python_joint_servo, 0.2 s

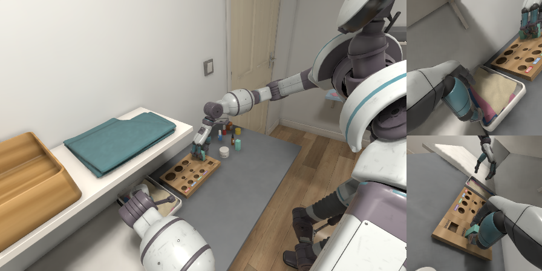R joints 58 52 -51 110 69 -54 -21, 642 -164 69, 6 1 -100, 46 89 4, 19, tips 21 38 153, 30 76 154, 6 77 154. L joints 53 44 -32 97 67 -53 -19, 764 226 94, 15 -14 -98, -71 67 -20, 74, tips 21 -10 153, 30 -105 155, 5 -105 154. Torso joints 483. Base. Camera 356 604 755, 27 -78 -57, -96 -27 -9
right.servo_j([1.020, 0.912, -0.893, 1.912, 1.210, -0.946, -0.364])
right.gripper.move(0.019)
right.move_thumb(0.021, 0.038, 0.153)
right.move_index(0.030, 0.076, 0.154)
right.move_middle(0.006, 0.077, 0.154)
left.servo_j([0.917, 0.771, -0.567, 1.686, 1.163, -0.924, -0.332])
left.gripper.move(0.074)
left.move_thumb(0.021, -0.010, 0.153)
left.move_index(0.030, -0.105, 0.155)
left.move_middle(0.005, -0.105, 0.154)
torso.move(0.483)
base.move(0.000, 0.000, 0.000)

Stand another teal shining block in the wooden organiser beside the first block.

right.servo_j([1.014, 0.910, -0.895, 1.906, 1.206, -0.939, -0.368])
right.gripper.move(0.004)
right.move_thumb(0.022, 0.042, 0.152)
right.move_index(0.030, 0.073, 0.153)
left.gripper.move(0.075)
